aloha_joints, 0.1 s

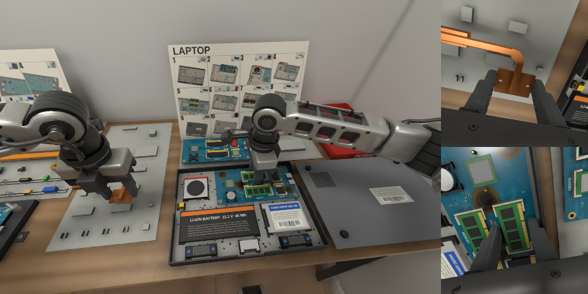R joints 67 39 -79 109 73 -93 -22, 404 -134 29, 0 0 -100, 100 0 0, 36. L joints 85 57 -91 127 -95 88 -110, 346 198 83, 0 0 -100, 1 -100 0, 48. Torso joints 367. Base. Head -6 46. Camera 120 -8 442, 69 -7 -72, -10 -100 0
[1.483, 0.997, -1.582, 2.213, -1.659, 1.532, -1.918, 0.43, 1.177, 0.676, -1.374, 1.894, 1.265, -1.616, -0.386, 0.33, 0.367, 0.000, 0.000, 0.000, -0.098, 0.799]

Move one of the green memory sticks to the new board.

[1.483, 0.997, -1.582, 2.214, -1.660, 1.534, -1.917, 0.38, 1.177, 0.676, -1.374, 1.894, 1.265, -1.617, -0.386, 0.22, 0.367, 0.000, 0.000, 0.000, -0.097, 0.798]
